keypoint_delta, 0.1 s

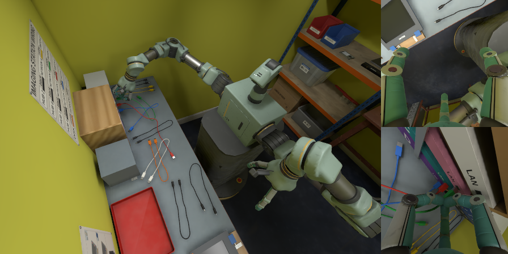R -339 776 712, -46 87 -18, -73 -26 63, 1, tips 0 -9 133, 4 4 130, -9 6 133. L 315 588 174, 0 100 0, -50 0 87, 142, tips 0 82 147, 71 -41 147, -71 -41 147. Base. Camera 1714, 7 82 56, 100 -9 0

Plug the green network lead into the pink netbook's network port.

R496500499497499504504502498t500508495i496497497m511493492 L500500500 B500500500
